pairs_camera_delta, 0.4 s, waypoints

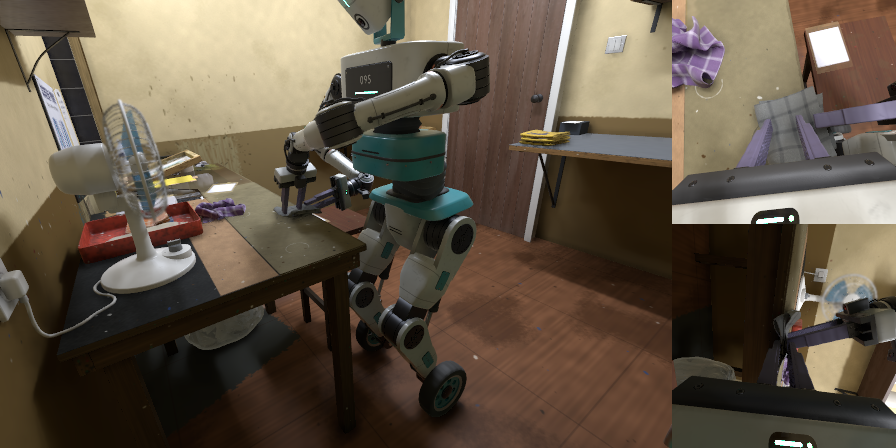R -98 -65 1150, -82 39 -41, -19 -87 -45, 15. L -155 -56 1116, -18 71 68, 84 -24 48, 44. Base. Camera 1134, -6 -92 -38

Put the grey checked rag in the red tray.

R: position x=+0 y=+0 z=+0 grip=-7 | L: position x=+1 y=+3 z=+1 rotation rx=-0.2 ry=+0.1 rz=-0.2 grip=+1 | base forward=+0 left=+0 turn_left=+0.0
